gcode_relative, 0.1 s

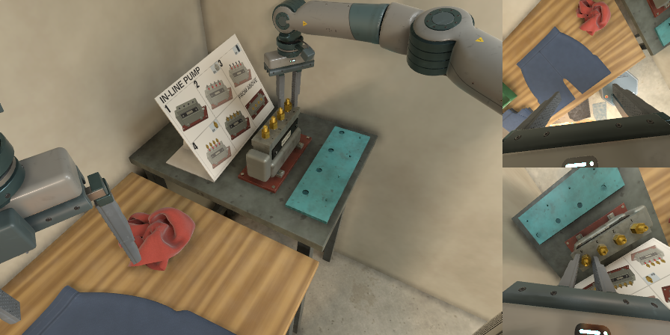R 817 -150 171, 0 0 -100, 20 98 0, 31. L 411 437 394, 0 0 -100, 0 -100 0, 128. Base. Camera 150 325 752, 62 -31 -72, -50 -87 -5

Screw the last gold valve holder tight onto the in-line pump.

T1 G91 G1 X0.0 Y0.0 Z0.0 A-0.2 B0.1 C11.8 S31.5
